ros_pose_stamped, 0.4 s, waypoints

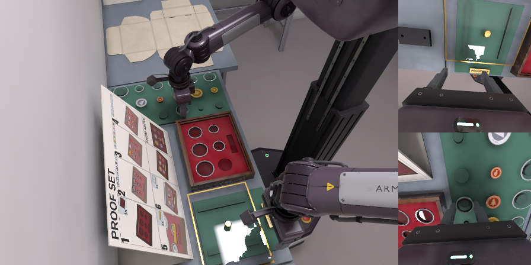R 376 -189 34, 0 0 -100, -15 -99 0, 42. L 314 308 99, 0 -1 -100, -15 -99 1, 81. Base. Camera 562 462 822, -21 -55 -81, -93 37 -1
right_pose: {position: {x: 0.3757, y: -0.1894, z: 0.0342}, orientation: {x: 0.997, y: -0.073, z: 0.000, w: 0.001}}
right_gripper: {position: 0.0418}
left_pose: {position: {x: 0.3139, y: 0.3079, z: 0.0987}, orientation: {x: 0.997, y: -0.074, z: 0.000, w: 0.003}}
left_gripper: {position: 0.0810}
base: {forward: 0.0000, left: 0.0000, turn_left: 0.000}

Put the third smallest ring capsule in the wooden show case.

right_pose: {position: {x: 0.3718, y: -0.1681, z: 0.0653}, orientation: {x: 0.997, y: -0.073, z: 0.002, w: 0.000}}
right_gripper: {position: 0.0332}
left_pose: {position: {x: 0.3135, y: 0.3076, z: 0.0989}, orientation: {x: 0.997, y: -0.074, z: 0.001, w: 0.003}}
base: {forward: -0.0005, left: 0.0006, turn_left: 0.000}
